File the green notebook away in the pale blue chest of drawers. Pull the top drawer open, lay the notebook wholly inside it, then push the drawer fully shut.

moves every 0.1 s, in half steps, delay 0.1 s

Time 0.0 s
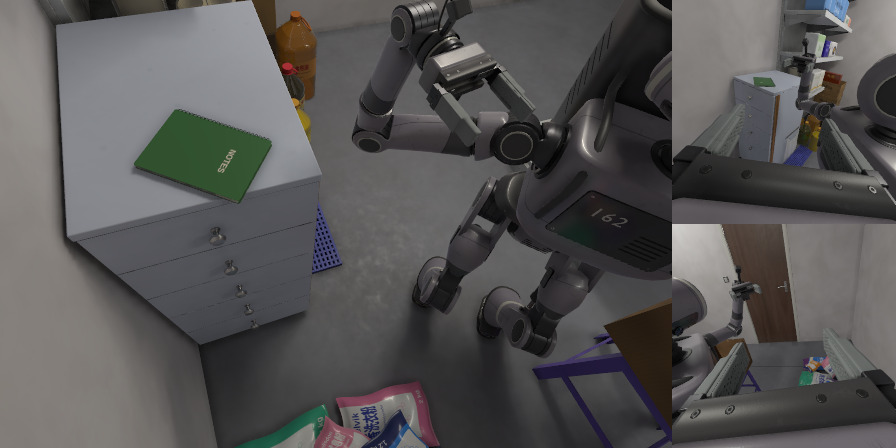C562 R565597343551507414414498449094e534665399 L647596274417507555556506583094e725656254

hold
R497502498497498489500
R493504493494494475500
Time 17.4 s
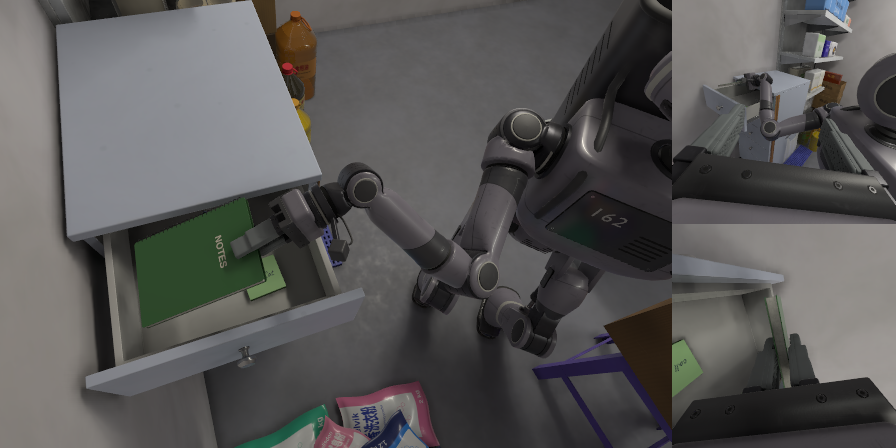C562 R471643309417534456468406489017e576664314 L646596274417507555556506583094e725656254

R451534491508494472500
R461526494507496478500
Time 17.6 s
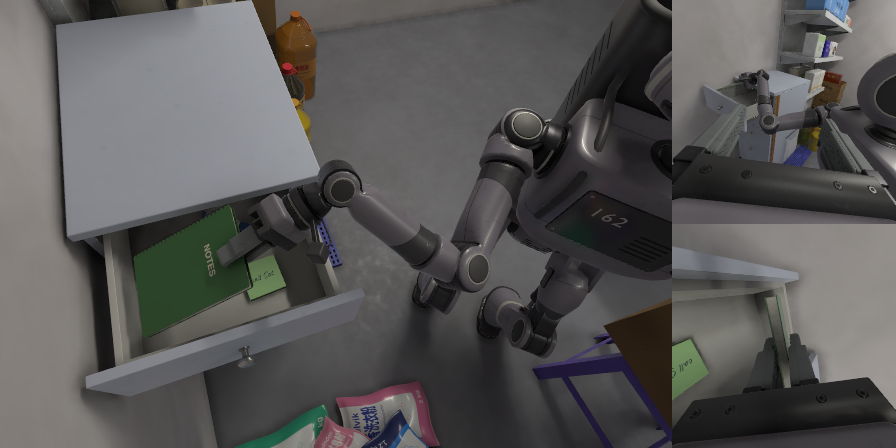C562 R465647308423545455457411485017e570660315 L646596274417507555556506583094e725656254

R473516495507498485500
R488506497
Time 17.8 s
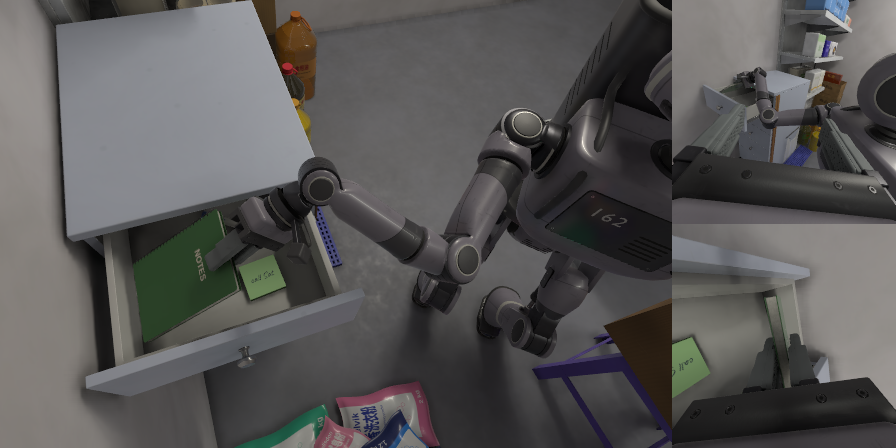C562 R461650307428552455450415482017e565656318 L646596274417507555556506583094e725656254

R497500501500500500500
hold
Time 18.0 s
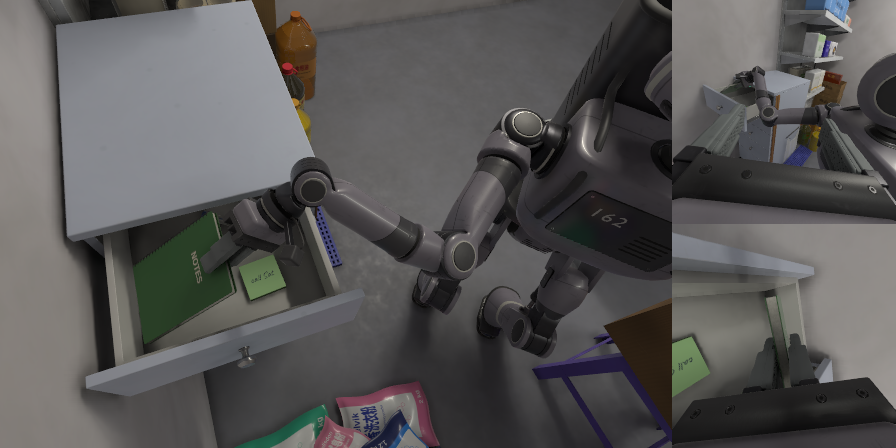C562 R460651307429554456448417481017e562655319 L646596274417507555556506583094e725656254

hold
R497522505
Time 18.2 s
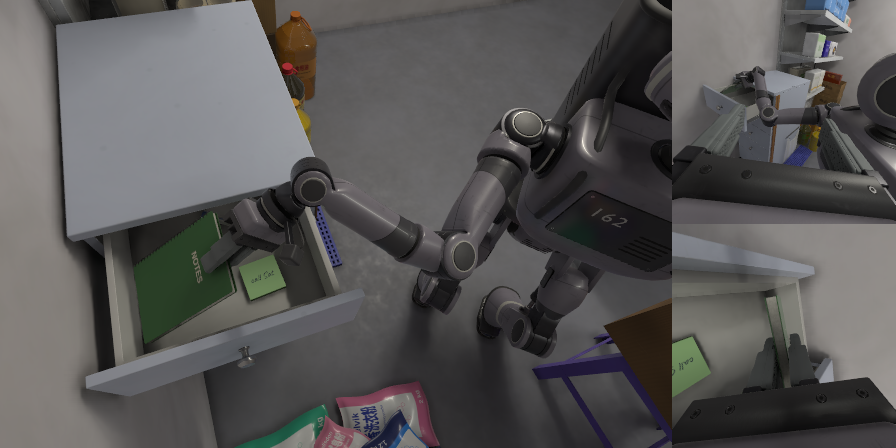C562 R460651307429555456448417481017e562655319 L646596274417507555556506583094e725656254

R495550508
R494562510500500500500
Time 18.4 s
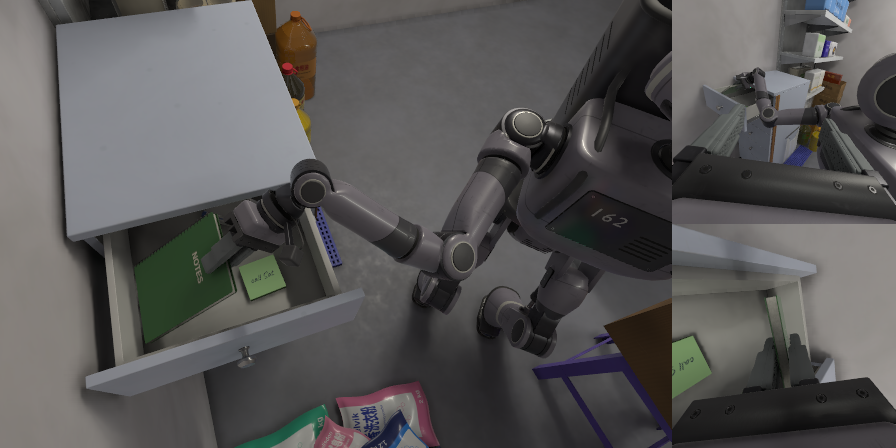C562 R460654308429554455448417481017e563656319 L647596274417507555556506583094e725656254

R495556508501500498500
R498544506
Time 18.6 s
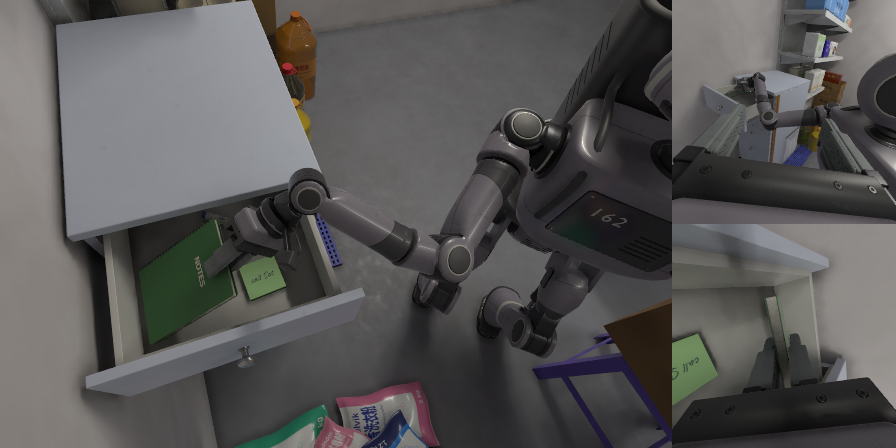C562 R459661309429555456448417481017e563660319 L646596274417507555556506583094e725656254

R499534502500500500539
R500518500
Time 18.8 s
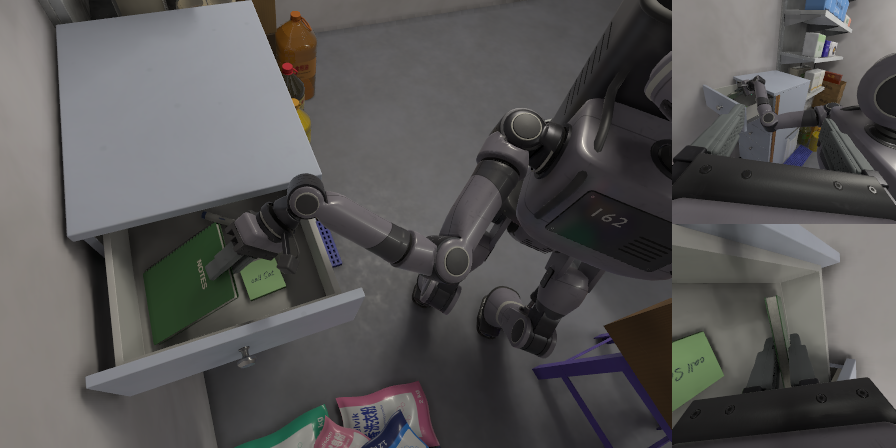C562 R459665309429555456447417481017e563663320 L646596274417507555556506583094e725656254

hold
hold
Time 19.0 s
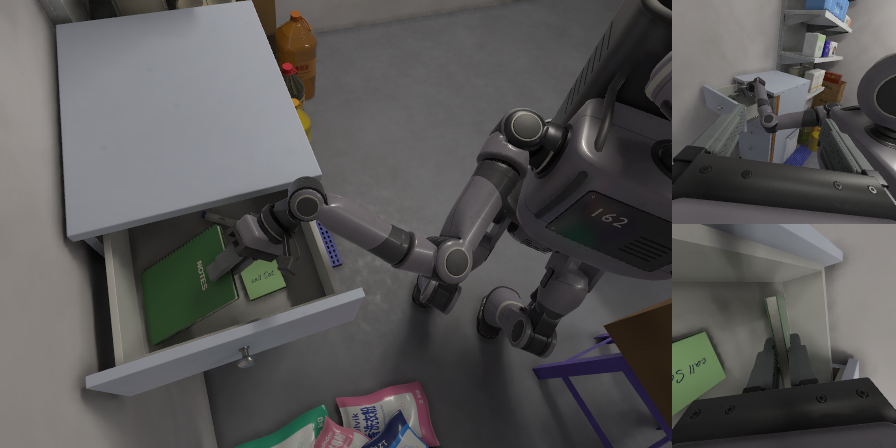C562 R459667309429555456448417481020e564664320 L647596274417507555556506583094e725656254

hold
hold
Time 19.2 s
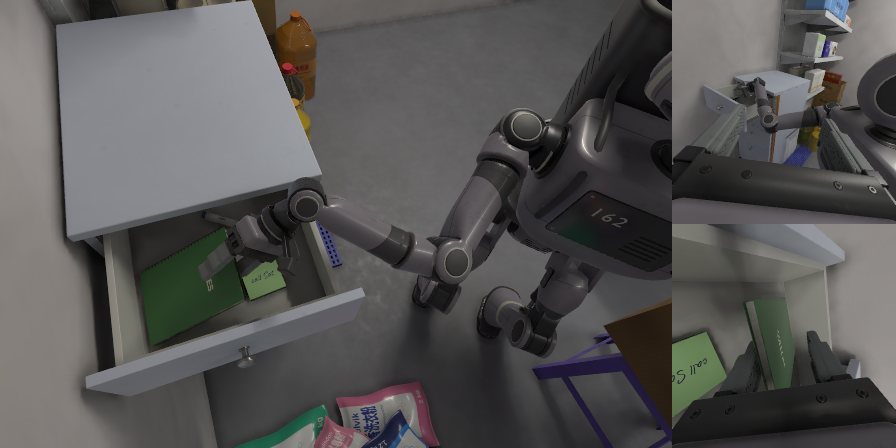C562 R459667309429555456447417481056e564664320 L646596274417507555556506583094e725656254

R502500501
R507510504505504496500
R514520509510508492500
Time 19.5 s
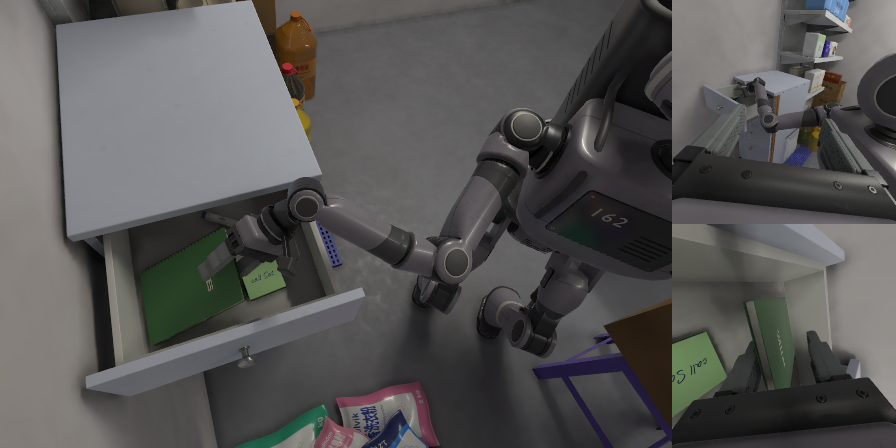C562 R459667309429555456447417481056e564664320 L647596274417507555556506583094e725656254

R518524509512510489500
R520528510513510487500
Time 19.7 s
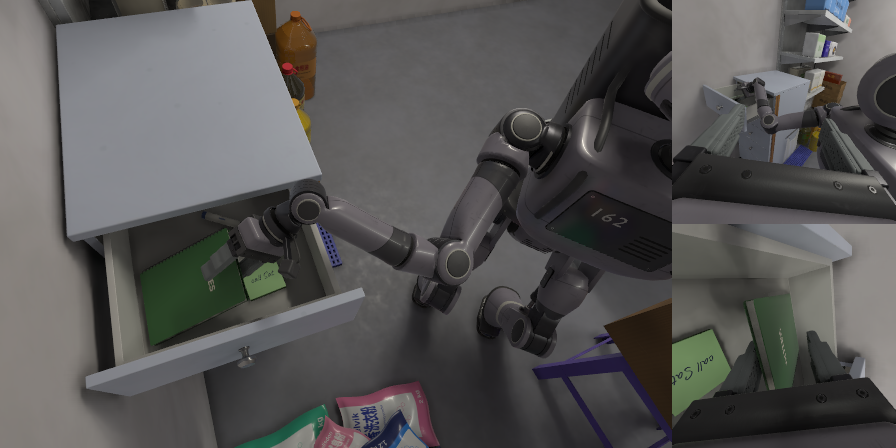C562 R460670310430559460444419480056e565665320 L646596274417507555556506583094e725656254

R519530512515510488500
R517530511515510488500
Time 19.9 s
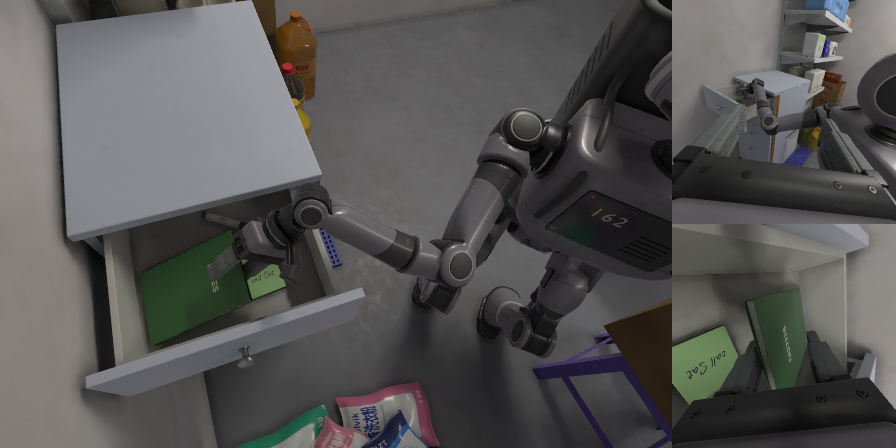C562 R462673311431564465440423478056e566665319 L647596274417507555556506583094e725656254

R518528509514508485500
R516528508511506486500
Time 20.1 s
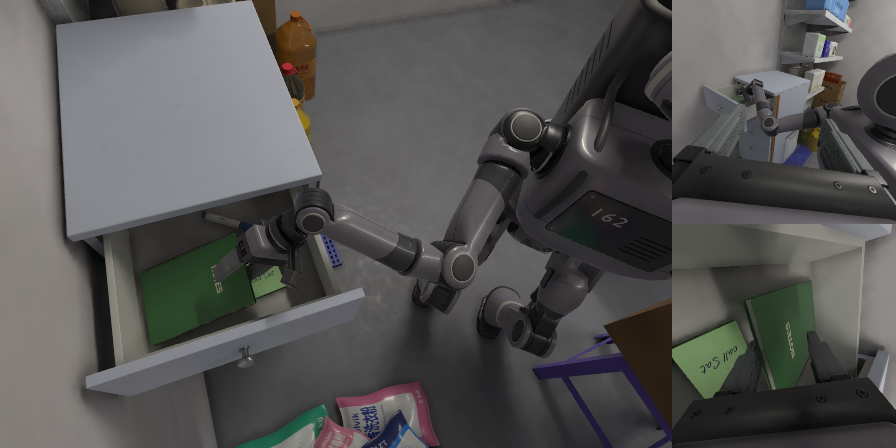C562 R464676312433569471436427476056e568666319 L647596274417507555556506583094e725656254

R514524509509504486500
R513522506506502487500
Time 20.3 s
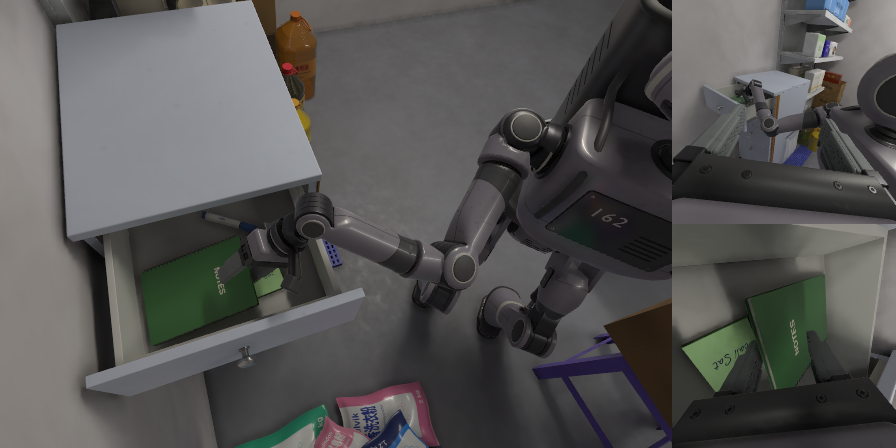C562 R466679313436573476431432475056e568667319 L647596274417507555556506583094e725656254

R513514506504500490500
R517508506502500494500
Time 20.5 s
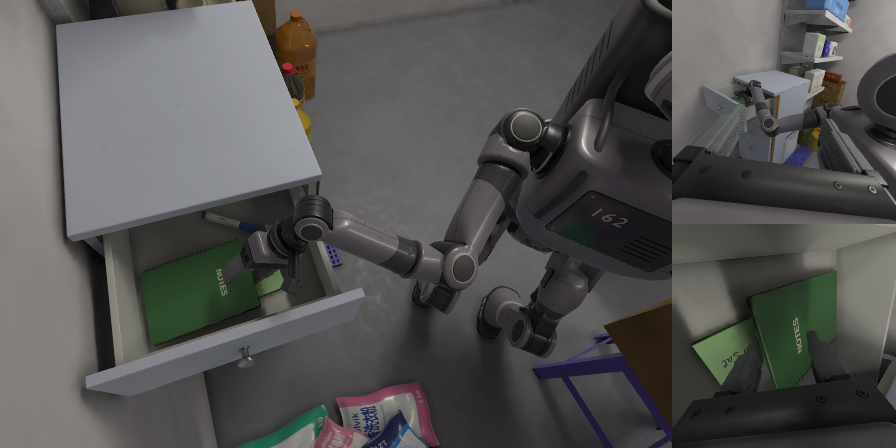C562 R468682314440577478428436474056e568666319 L647596274417507555556506583094e725656254

R522504507502500497500
R524498508501500498494
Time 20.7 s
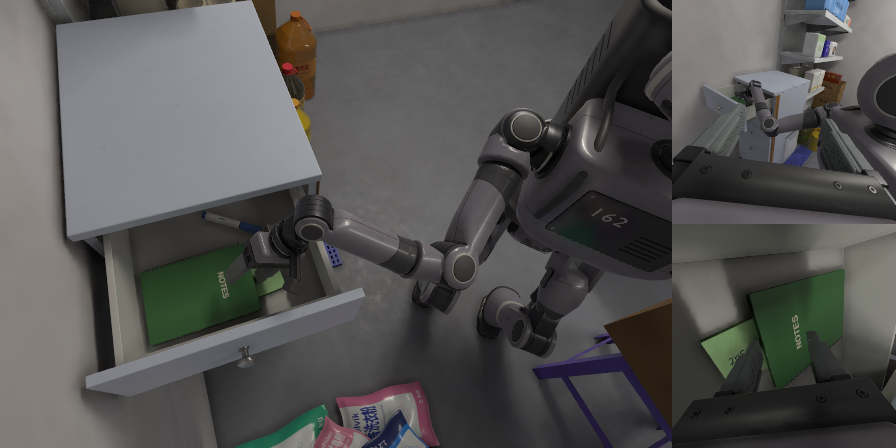C562 R469682314442578479426438473056e568667319 L647596274417507555556506583094e725656254

R524476508
R521450508500500500484
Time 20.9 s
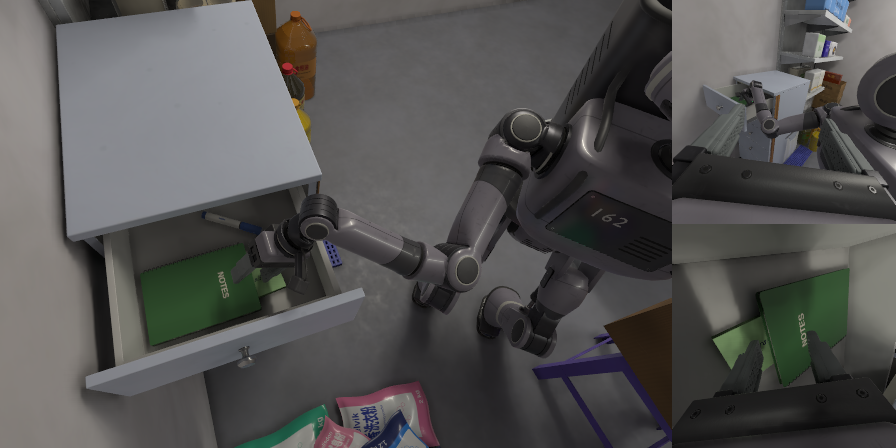C562 R472682315442579479426439473056e570667318 L647596274417507555556506583094e725656254

R520424506
R518408502500500500488
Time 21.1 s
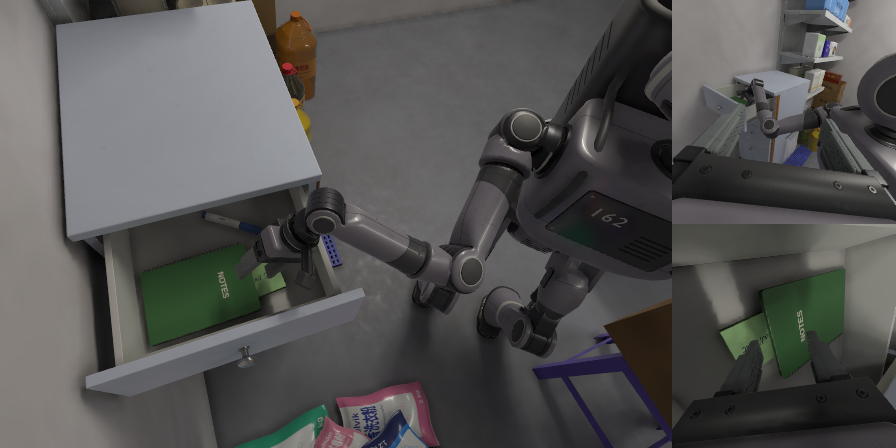C562 R474677316442579479426438473045e571665317 L647596274417507555556506583094e725656254

R519404496
R520410491500500500497
